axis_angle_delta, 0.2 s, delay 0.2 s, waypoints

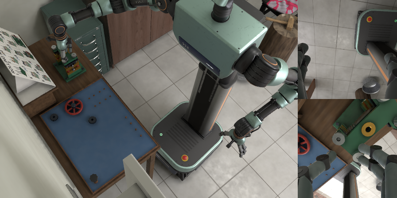R 433 -599 1010, 0 0 -100, -73 -68 0, 37, tips 0 -28 146, 12 27 146, -12 26 146. L 92 310 836, 0 0 -100, 0 -100 0, 126, tips 0 75 145, 12 -74 147, -12 -74 147. Base. Camera 825 413 2446, -33 -32 -89, -73 68 2

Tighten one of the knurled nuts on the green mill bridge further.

right position: -2.5 0.3 0.5; rotation: 0.00 0.00 1.00 44.2; gripper: 3.8; thumb: 0.0 0.1 0.0; index: 0.0 0.1 0.0; middle: 0.0 0.0 0.0
left position: 0.0 0.0 0.0; rotation: -0.64 -0.77 -0.06 0.1
base: 0.0 0.0 0.0
